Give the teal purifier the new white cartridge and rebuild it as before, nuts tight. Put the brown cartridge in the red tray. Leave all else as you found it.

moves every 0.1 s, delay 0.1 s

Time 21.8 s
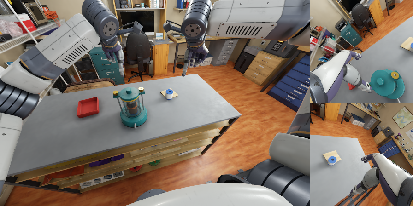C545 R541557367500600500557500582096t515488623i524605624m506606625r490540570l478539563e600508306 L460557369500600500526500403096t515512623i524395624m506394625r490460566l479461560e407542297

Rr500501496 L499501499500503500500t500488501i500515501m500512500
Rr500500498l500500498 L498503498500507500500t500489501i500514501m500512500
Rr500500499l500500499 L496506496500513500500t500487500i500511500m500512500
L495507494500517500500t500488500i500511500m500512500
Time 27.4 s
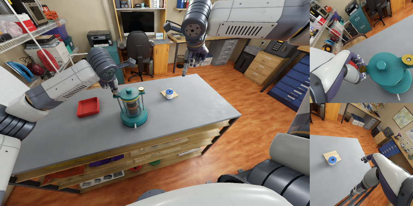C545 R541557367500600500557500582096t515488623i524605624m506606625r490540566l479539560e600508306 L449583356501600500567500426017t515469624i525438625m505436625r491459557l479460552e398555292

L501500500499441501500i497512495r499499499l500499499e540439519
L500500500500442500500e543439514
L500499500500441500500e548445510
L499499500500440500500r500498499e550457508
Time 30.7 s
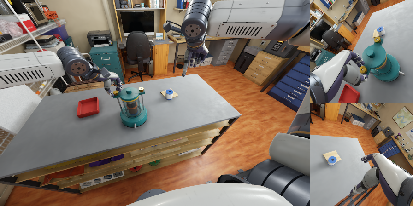C545 R541557367500600500557500582096t515488623i524605624m506606625r490540566l479539560e600508306 L449583356500600500448500415032t515477624i524429625m506430625r490460566l478461559e382527273

L499500501500544500500
L500501501500548500500
L500501501500552500500e517527526
L500501501500557500500
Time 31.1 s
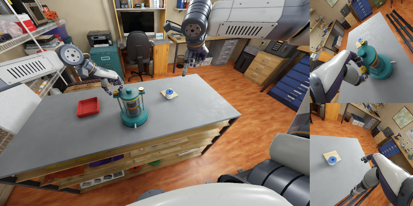C545 R541557367500600500557500582096t515488623i524605624m506606625r490540566l479539560e600508306 L449583356500600499408500461032t515477624i524429625m506430625r490460566l478461559e384538280

L500500501500560500500
L501500501500561500500e550509539
L501500500500560500500
L501500500500552500500
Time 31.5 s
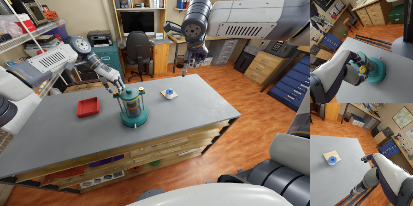C545 R541557367500600500557500582096t515488623i524605624m506606625r490540566l479539560e600508306 L449582356501600500407501537032t515477624i524429625m506430625r490460566l478461559e401542293

L501500500500543501500
L500500500500536502500e544492517
L500500500500529502500e537488512
L499499500500517501500
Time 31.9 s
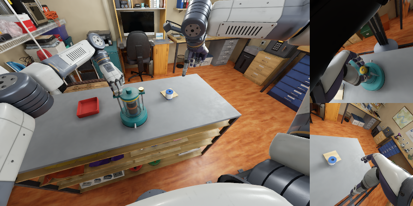C545 R541557367500600500557500582096t515488623i524605624m506606625r490540566l479539560e600508306 L449583356500600499437501578032t515477624i524429625m506430625r490460566l478461559e418541301

hold
hold
hold
hold
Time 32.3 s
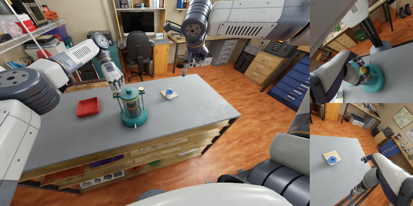C545 R541557367500600500557500582096t515488623i524605624m506606625r490540566l479539560e600508306 L449583356500600499442501581032t515477624i524429625m506430625r490460566l478461559e420540302

hold
L501501501t500496500i500503500m500505500
hold
L500502501500499500500
